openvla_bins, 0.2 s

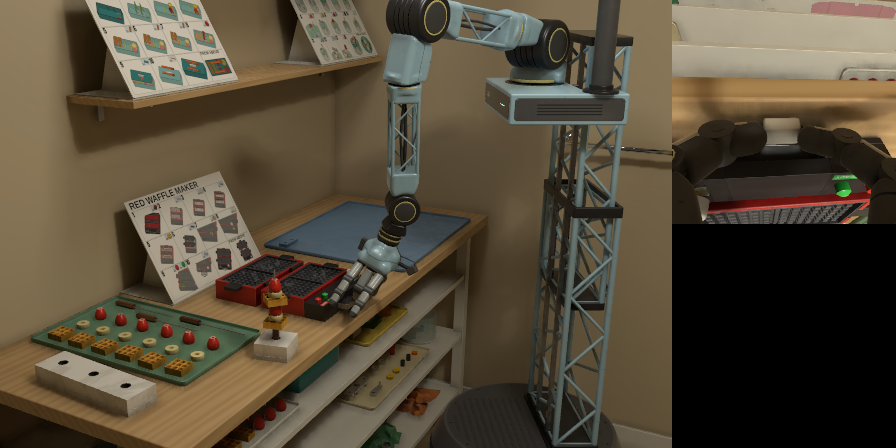R 70 198 2071, -35 88 33, -44 16 -88, 24, tips 0 -26 159, 30 126 155, 0 21 161, -30 126 155. Camera 825, 0 -96 -29

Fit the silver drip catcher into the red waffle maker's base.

125 127 130 128 128 128 15 128 128 128 128 128 128 128 128 128 128 128 128
